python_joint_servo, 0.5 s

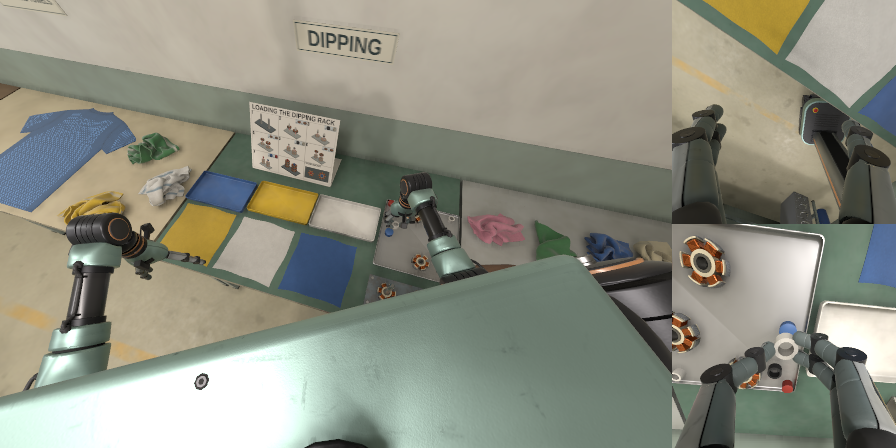R joints 9 15 83 14 -91 -71, 466 -337 122, 1 -1 -100, 36 93 0, 17, tips 0 -17 145, 12 18 147, -12 17 146. L joints 3 35 102 36 -103 97, 429 401 233, 0 0 -100, 0 -100 0, 126, tips 0 75 145, 12 -74 147, -12 -74 147. Torso joints 930. Base. Camera 117 -15 873, 47 -11 -88, -23 -97 0
right.servo_j([0.152, 0.256, 1.444, 0.247, -1.591, -1.238])
right.gripper.move(0.017)
right.move_thumb(0.000, -0.017, 0.145)
right.move_index(0.012, 0.018, 0.147)
right.move_middle(-0.012, 0.017, 0.146)
left.servo_j([0.058, 0.614, 1.784, 0.631, -1.802, 1.696])
left.gripper.move(0.126)
left.move_thumb(0.000, 0.075, 0.145)
left.move_index(0.012, -0.074, 0.147)
left.move_middle(-0.012, -0.074, 0.147)
torso.move(0.930)
base.move(0.000, 0.000, 0.000)

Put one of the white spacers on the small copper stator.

right.servo_j([-0.150, 0.227, 1.924, 0.230, -1.767, -1.321])
right.gripper.move(0.002)
right.move_thumb(0.000, -0.008, 0.142)
right.move_index(0.012, 0.009, 0.144)
right.move_middle(-0.012, 0.009, 0.144)
left.servo_j([0.059, 0.612, 1.782, 0.629, -1.803, 1.695])
